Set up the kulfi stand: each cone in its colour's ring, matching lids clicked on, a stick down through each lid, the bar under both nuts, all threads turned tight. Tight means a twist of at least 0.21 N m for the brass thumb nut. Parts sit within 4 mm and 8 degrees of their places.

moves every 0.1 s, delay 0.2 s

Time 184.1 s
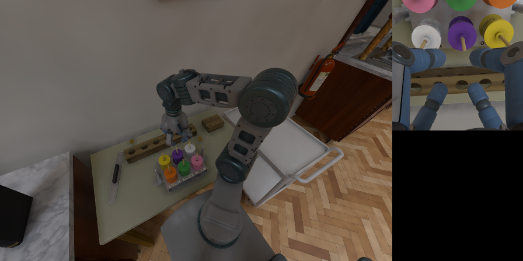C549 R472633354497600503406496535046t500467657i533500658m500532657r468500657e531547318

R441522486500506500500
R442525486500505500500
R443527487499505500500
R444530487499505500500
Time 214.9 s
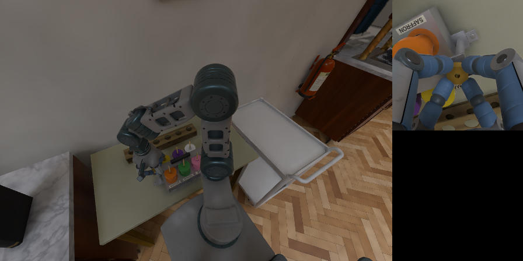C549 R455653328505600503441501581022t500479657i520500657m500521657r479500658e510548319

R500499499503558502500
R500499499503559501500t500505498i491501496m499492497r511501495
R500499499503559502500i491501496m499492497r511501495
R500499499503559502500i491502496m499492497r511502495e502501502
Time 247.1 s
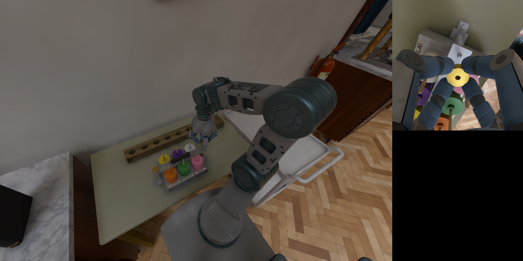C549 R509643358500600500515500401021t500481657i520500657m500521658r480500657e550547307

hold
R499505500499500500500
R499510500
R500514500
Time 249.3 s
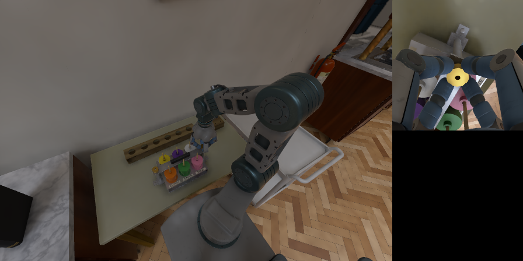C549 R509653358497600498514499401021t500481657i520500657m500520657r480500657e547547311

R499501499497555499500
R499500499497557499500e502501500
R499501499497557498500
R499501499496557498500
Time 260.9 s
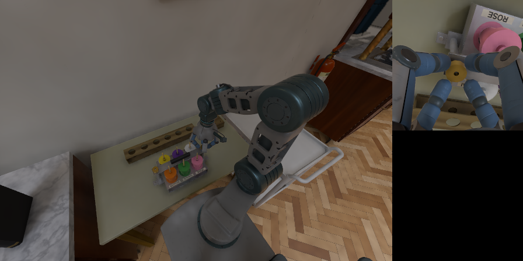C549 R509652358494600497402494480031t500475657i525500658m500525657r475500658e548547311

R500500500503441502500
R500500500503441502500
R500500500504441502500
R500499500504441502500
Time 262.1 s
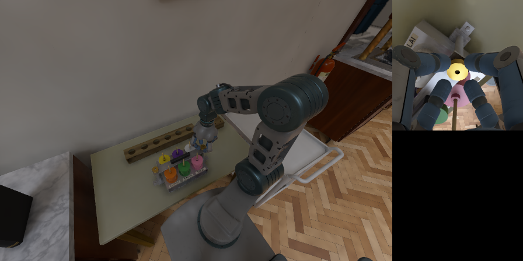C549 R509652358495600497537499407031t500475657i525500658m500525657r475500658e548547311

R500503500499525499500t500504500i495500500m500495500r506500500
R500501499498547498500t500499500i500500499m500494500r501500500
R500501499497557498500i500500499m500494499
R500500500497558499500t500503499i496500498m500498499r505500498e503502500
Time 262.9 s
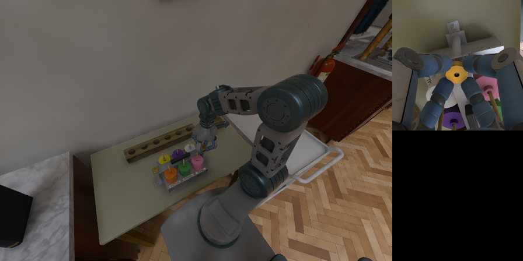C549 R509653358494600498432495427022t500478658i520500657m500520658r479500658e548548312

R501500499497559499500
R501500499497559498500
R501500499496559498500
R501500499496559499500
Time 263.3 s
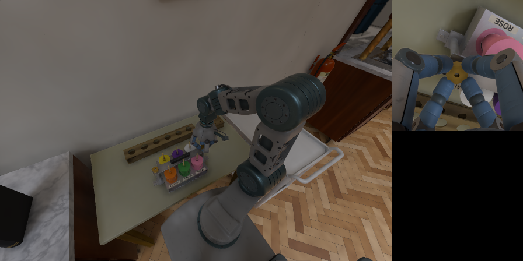C549 R509653358494600498400495506022t500479658i520500657m500520657r480500658e548548311

R501500498496559499500
R500500498496559498500
R500500498496558498500
R500500498496558498500
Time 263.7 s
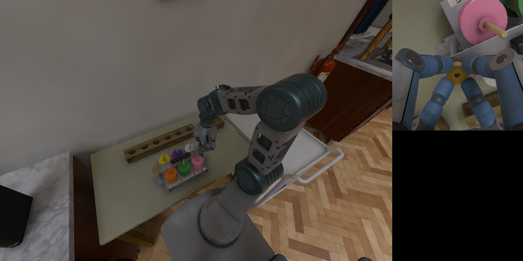C549 R509653358494600498442499581022t500479658i520500657m500520657r480500658e547547311

R500500498497559499500
R500500498497559499500e503501500
R500500498496559499500
R500499498496559499500
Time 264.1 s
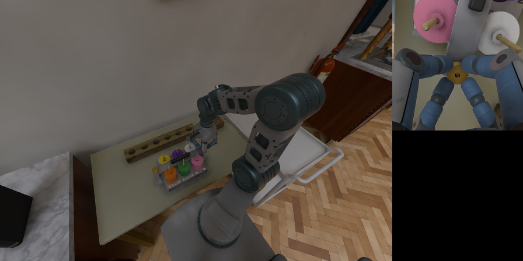C549 R510653358495600498526503597021t500479658i520500657m500520657r480500658e548547311

R499500499496558498500
R499500498497558498500
R499500499497559499500
R499500499497559499500
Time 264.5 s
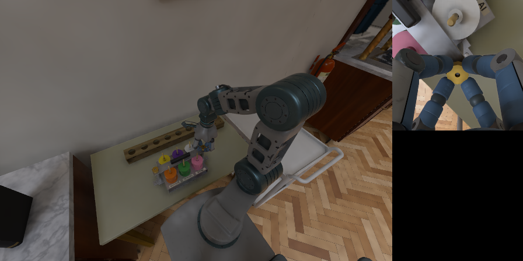C549 R509653358495600497591506542021t500479658i521500658m500520657r480500658e547547311

R499499499497559498500
R499499499497555498500
R499500499498534499500
R500500499499512500500
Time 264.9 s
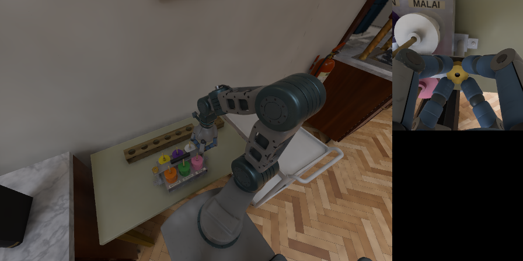C549 R509653358495600498590503457021t500479658i521500657m500520657r480500658e546547311

hold
hold
R499497499t500505497i493499497m499494497r509499496
R499494499500495501500t500502499i498500499m500498499r503500499
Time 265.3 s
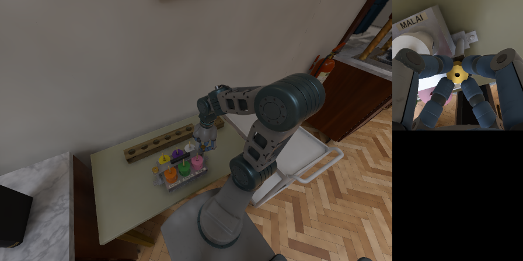C549 R509653358495600497579502439021t500479658i521500657m500520657r480500658e546547311

R500495499501475501500t500499500i501500500m500501500r499500500
R500497500502454502500t500496500i503500499m500504500r495500500
R499500501503443502500t500494501i504500500r493500501
R500501500503441502500
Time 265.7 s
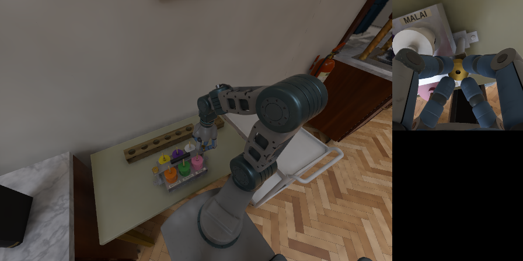C549 R509652358495600497592504461021t500479657i522500658m500519657r481500657e547547310

R501500500503441501500m500502500r496500500
R500500500503441502500r498500500
R499500500503441502500m500501501
R500500500504442502500t500501500m500501501
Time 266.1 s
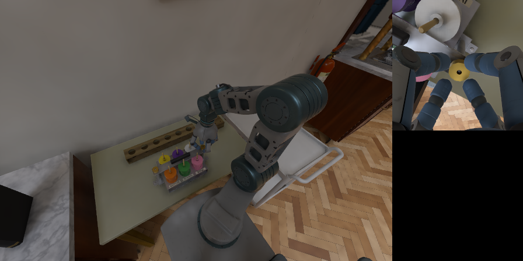C549 R509652358495600497589506546030t500474658i525500657m500523657r475500658e547547311

R500500500504442502500
R500500500503441502500
R500500501503441501500
R500500500503441501500
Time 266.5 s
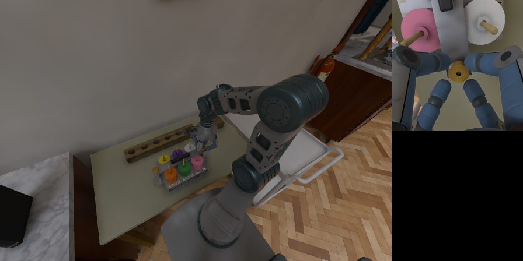C549 R509652358494600498521504598031t500475658i525500657m500525658r475500658e548547310

R500500500503441501500
R500500500503442502500
R500500500503442502500
R500500500503441502500
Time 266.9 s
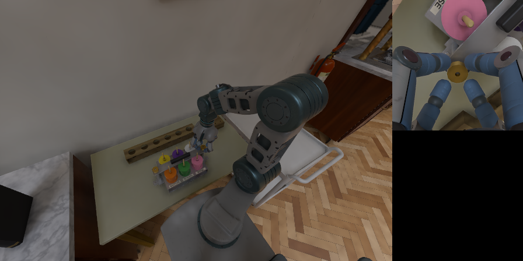C549 R509652358495600497438499578030t500475658i525500657m500525658r475500658e548547311

R500500500503441501500
R500500500504441501500
R500499500504441502500
R500499500503442502500
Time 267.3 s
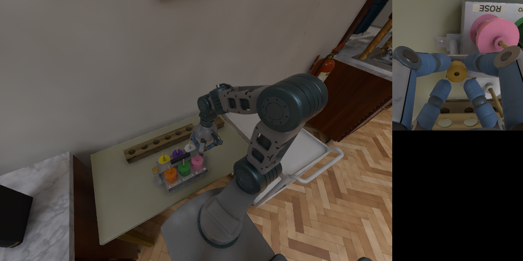C549 R509652358495600497400495502030t500475658i525500657m500525658r475500658e548547311

R500500500503442502500
R500500500503441501500
R500500500503441501500
R500500500503441502500
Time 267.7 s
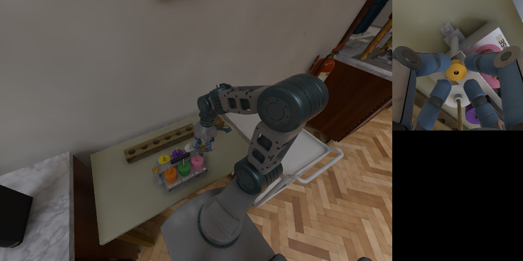C549 R509652358494600497435494424030t500475658i525500657m500525658r475500658e548547311

R500500500503441502500
R500500500504445502500
R500500500502466501500
R500500500501488500500
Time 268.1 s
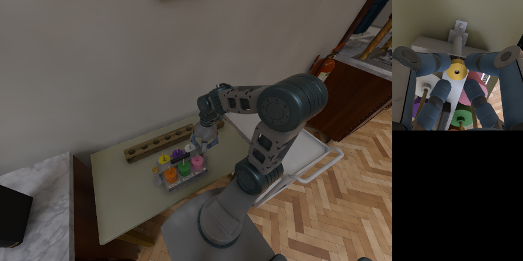C549 R509652358495600497517498401030t500475658i525500657m500525658r475500658e548547311

hold
hold
R500503499t500506500i495500500m500494500r506500500
R500505500499504500500
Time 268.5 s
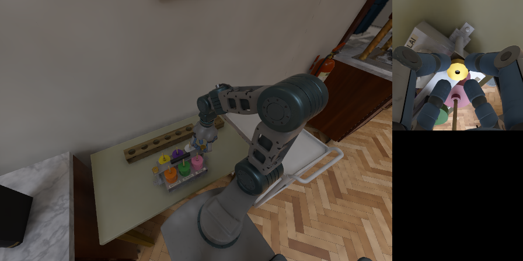C549 R509652358495600497536499407030t500475658i525500657m500525658r475500658e548547311

R500504500498525500500t500506500i495500500m500494500r506500500e501503502
R500502499497547499500t500500499i499500500m500494499r506500499
R501500499497557498500t500503499i497500499m500496499r503500499
R500501500497558498500t500507497i493500497m500493497r507500497
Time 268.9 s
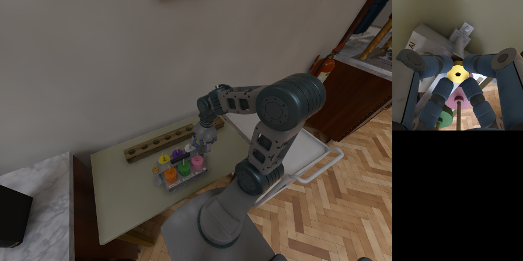C549 R509653358494600497512498401023t500479659i522500658m500521658r479500658e548548311

R500500500497559498500t500510496i489500495m500491495r511500495
R501500499497559498500m500490495
R501500499496559498500i491500496
R501500499496559498500
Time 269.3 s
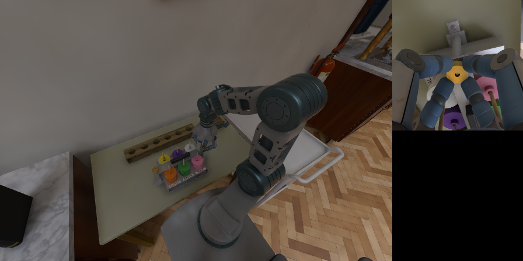C549 R509653358495600498431494427021t500479658i521500658m500520658r480500658e548547311

R501500499496559498500
R500500498497559498500
R500500498497559498500
R500500498496558499500e503501501
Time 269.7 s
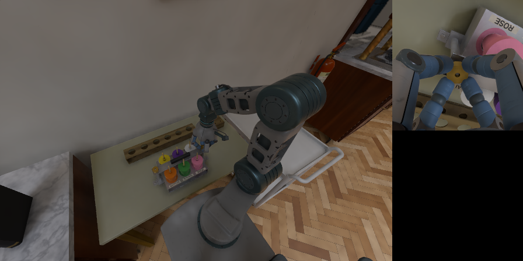C549 R509653358495600497400495507021t500479658i521500658m500520658r480500658e547547311

R500500498496558499500
R500500498496559499500
R500500499496559498500
R500500498496558499500
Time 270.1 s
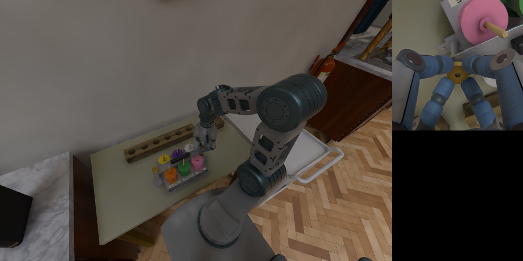C549 R509653358495600498442499581021t500480658i521500658m500520658r480500658e547548312

R500500498497558499500
R499500499496559498500
R499500499496559498500
R500500499497559499500
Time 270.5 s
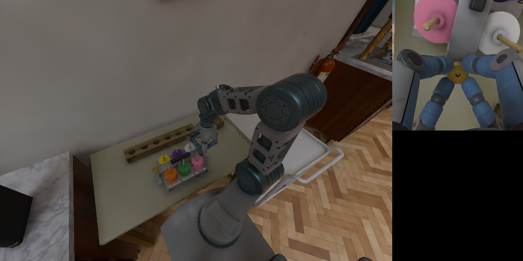C549 R509653358495600498525504597021t500480658i521500658m500520658r480500658e547547311

R500500499497559499500
R499500499497559499500
R499500499496558498500
R500500499496558498500
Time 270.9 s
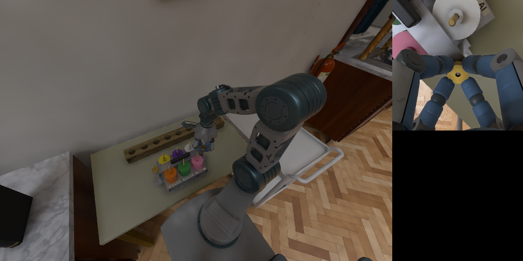C549 R509653358494600497591506541021t500480658i521500658m500520658r481500658e547547311

R500500499497559498500e502500501
R500500499497555499500
R500500499498535500500
hold
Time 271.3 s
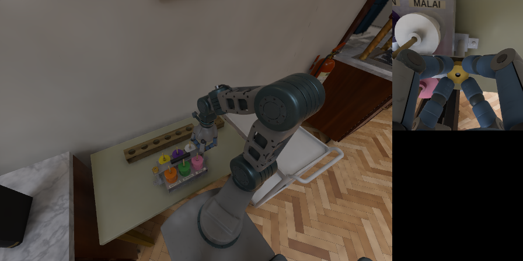C549 R509653358495600497590503457021t500480658i521500657m500520658r480500658e547547311

hold
hold
R500497499t500504499i495500498m500495498r505500498
R500494499500496500500t500500501i501500500m500501500r501500500
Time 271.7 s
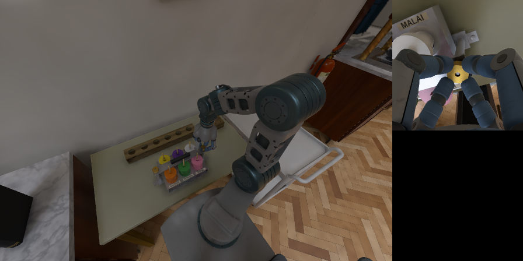C549 R509653358494600497579503439021t500480658i521500657m500520658r480500658e547547311

R500495499501475501500t500498500i502500500m500502500r498500500
R500498500503453501500t500496499i504500500m500505500r495500500
R500500501503443502500t500495499i505500500m500505500r494500500
R499500500503441502500i503500500m500504500r495500500
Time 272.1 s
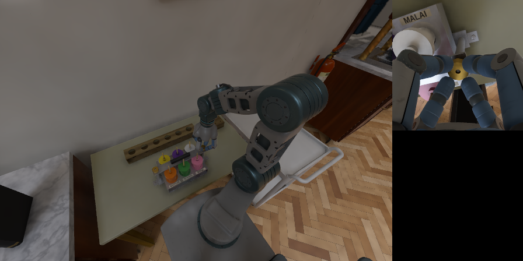C549 R509652358494600497592504461023t500479658i522500658m500521658r480500658e548547311

R500500500503441502500i501500500
R500500500503441502500
R500500500503441502500
R500500500504442502500t500501500
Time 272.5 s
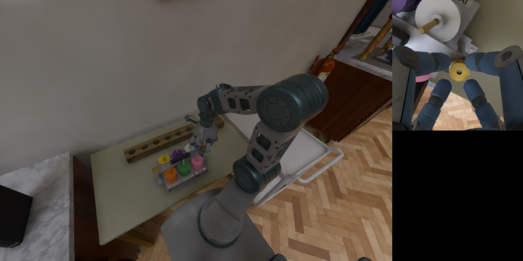C549 R509652358494600497589506546032t500474658i526500658m500525658r475500658e548547311

R500500500504442502500
R500500500503441501500
R500500500503441501500
R500500501503441502500
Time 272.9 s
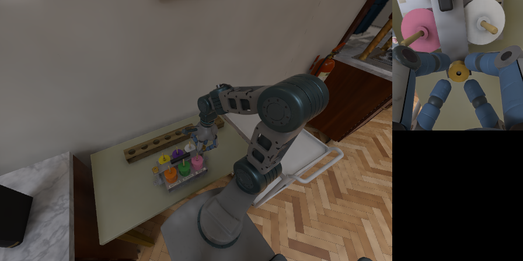C549 R509652358494600497521504598031t500475658i525500658m500525658r475500658e548547311

R500499500503441502500
R500499500503441502500
R500500500503441502500
R500500500504442501500
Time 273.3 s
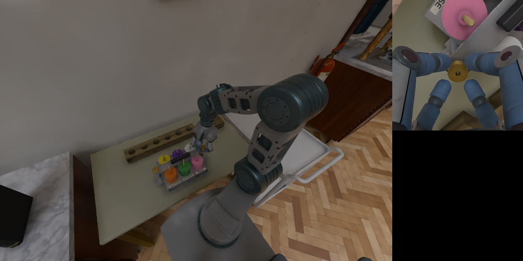C549 R509652358494600497438499578031t500475658i525500658m500525658r475500658e548547311

R500500500504442501500
R500500500503441502500
R500500500503441502500
R500500500503441501500
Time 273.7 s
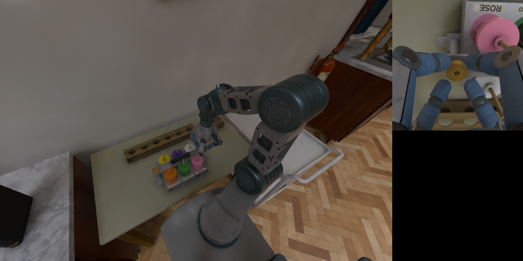C549 R509652358495600497400495502031t500475658i525500658m500525658r475500658e548547311

R499500500503441501500
R499500500503441502500
R500500500504441502500
R501500500504441502500
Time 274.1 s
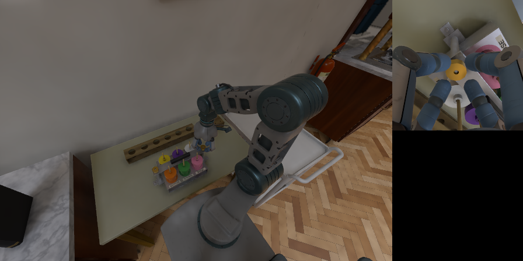C549 R509652358495600497435494424031t500475658i525500658m500525658r475500658e548547311

R500500500503442502500
R500500500503446502500
R500500500502466501500
R500500500501487500500
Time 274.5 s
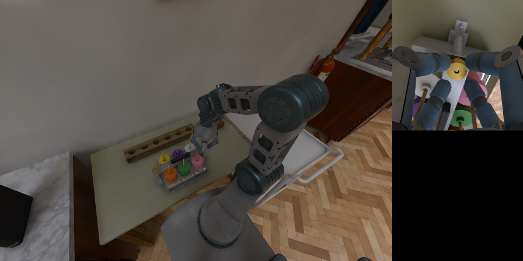C549 R509652358494600497517498401031t500475658i525500658m500525658r475500658e548547311

hold
hold
R500503500t500505500i495500500m500494500r506500500
R500506500500504500500
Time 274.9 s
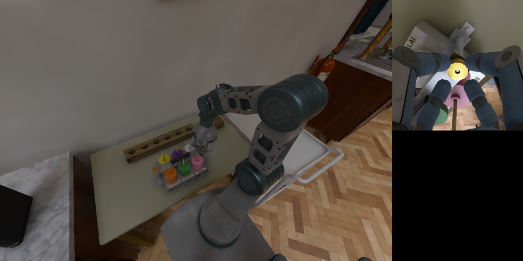C549 R509652358495600497537499407031t500475658i525500658m500525658r475500658e548547311

R500504500499525499500t500505500i495500500m500494500r506500500
R500501499497547499500t500500499i499500500m500494500r506500500e502502500
R500500499497557499500t500504498i496500498m500495498r505500498
R501500499497559498500t500507497i491500496m500491495r508500496
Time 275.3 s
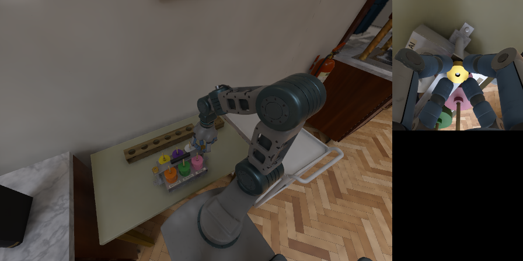C549 R509653358495600497512498401023t500479658i522500658m500521658r479500658e548548311

R500501500496560498500t500509497i490500496m500491495r510500495
R501500500496560498500t500508497i491500496r510500495
R501500499497560498500t500507497
R500500499497560498500
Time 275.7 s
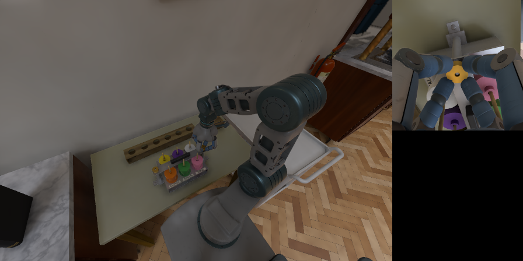C549 R509653358495600497431494428021t500479658i521500657m500519658r480500658e548548312

R501500499496559499500
R501500499496559499500
R500500499496559498500
R500500498496560498500
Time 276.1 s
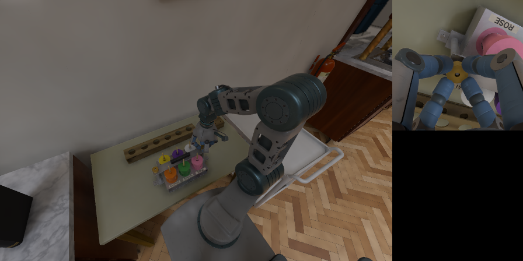C549 R509653358494600498400494508021t500479657i521500657m500520658r480500658e547547311

R500500498496560498500
R500500498496559498500e503501500
R500500498497559498500
R500500498497559499500
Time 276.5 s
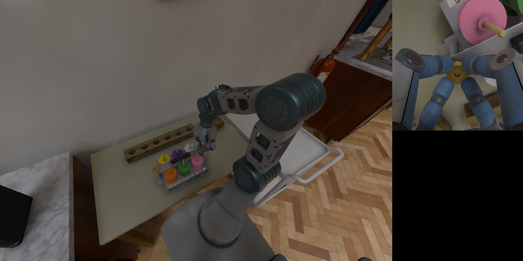C549 R509653358495600497444499583021t500479657i520500657m500520658r480500658e547548311

R500500499496559499500
R500500498497555499500
R500500498498535499500
hold
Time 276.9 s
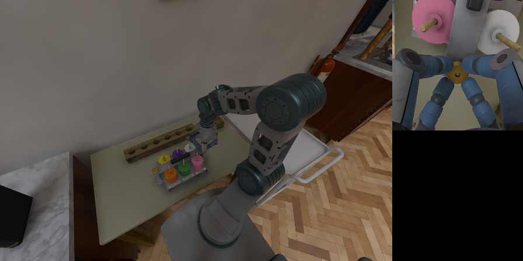C549 R509653358495600497528504596021t500480657i520500657m500520658r480500658e548547311

hold
hold
R499502499499519500500t500510496i485499493m500483492r516499492
R499503499498538499500t500516492i477499487m500475485r525499486
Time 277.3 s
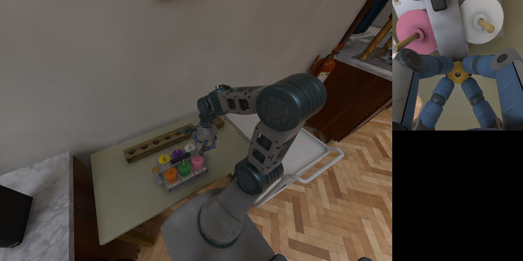C549 R509653358495600497547505588021t500480657i521500657m500520658r480500658e547547311

R499502499497544499500t500517491i475499486m500473484r526499484
R499502499497545499500i475499486r526499484
R500502499497546499500i475499486r526499484
R500502499497546499500i475499486r526499484
